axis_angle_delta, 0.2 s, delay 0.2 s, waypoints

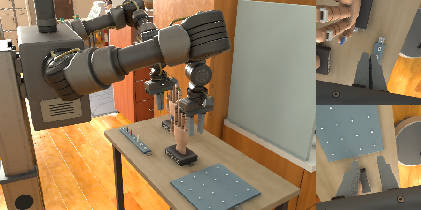R 465 -270 253, 0 0 -100, -99 -13 0, 30. L 458 15 234, 6 1 -100, -99 -12 -6, 2. Base. Camera -26 -1089 749, 36 85 -39, 92 -40 -1

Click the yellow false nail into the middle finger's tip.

right position: 0.0 0.0 0.0; rotation: -0.33 -0.27 0.90 0.6
left position: 2.3 -2.0 4.6; rotation: -0.06 0.98 0.21 2.6; gripper: 0.5
base: 0.1 0.0 0.1
